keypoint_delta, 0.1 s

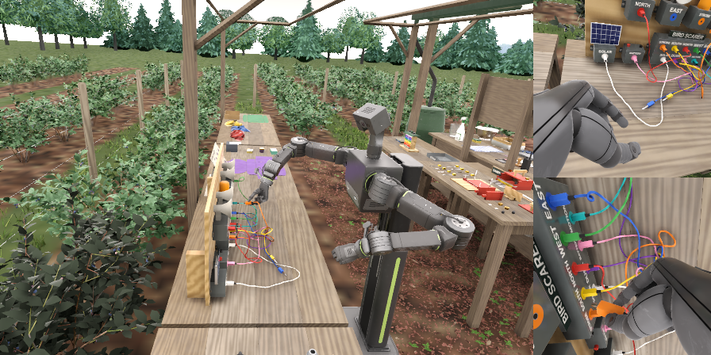R -40 708 1529, -69 34 -63, 30 94 18, 2, tips 15 28 104, 14 48 106, 5 37 53, -8 36 47, -18 35 43. L 317 718 1131, 1 66 75, 97 -18 15, 11, tips 13 -22 104, 13 -56 105, 5 -36 62, -8 -33 55, -18 -33 50. Base. Camera 1739, 2 35 94, 100 -5 0

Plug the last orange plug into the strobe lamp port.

R463513521516470477507463475t501519492i503480491m500500500r500500500l500499500 L500500500504500500495501499t500500500i500500500m499500500l500500500 B500500500
